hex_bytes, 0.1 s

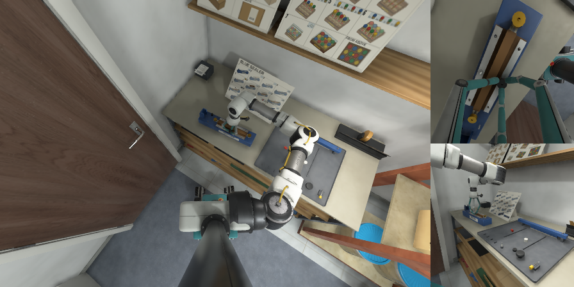R 101 1022 488, -3 100 0, -54 -2 -84, 18, tips 0 -15 198, 12 7 198, -15 7 199. Base. Camera 1104, 0 93 36, 100 0 0

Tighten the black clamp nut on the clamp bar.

7FC7F98008107F4AA6FC380080080081280080C800800800800800800
